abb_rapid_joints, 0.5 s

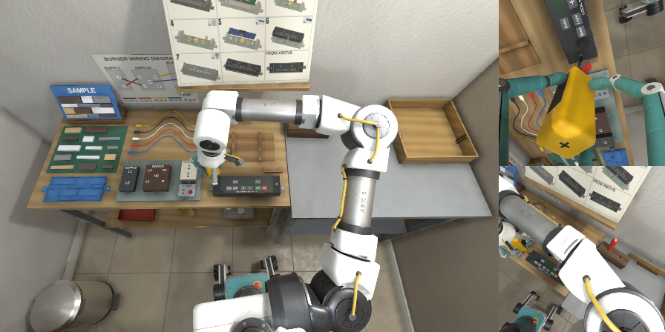R joints 120 23 -98 101 -72 79 131, 466 64 195, 12 13 -98, -58 82 4, 33, tips 0 -28 198, 12 10 196, -17 18 198. Torso joints 299. Camera 104 -14 953, 43 -6 -90, -15 -99 0
MoveAbsJ [119.8,23.1,-98.3,101.0,-71.8,79.0,131.4], vmax, fine, tool0;
g_MoveTo 32.8;
Set_thumb [0.0,-28.3,198.4];
Set_index [11.5,10.1,195.8];
Set_middle [-17.3,17.7,198.1];
Set_torso [299.1];

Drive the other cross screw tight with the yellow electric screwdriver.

MoveAbsJ [119.5,22.9,-98.5,101.2,-72.2,78.5,131.7], vmax, fine, tool0;
g_MoveTo 18.4;
Set_thumb [0.0,1.2,189.2];
Set_index [-11.0,-7.1,184.5];
Set_middle [11.2,-6.6,183.6];
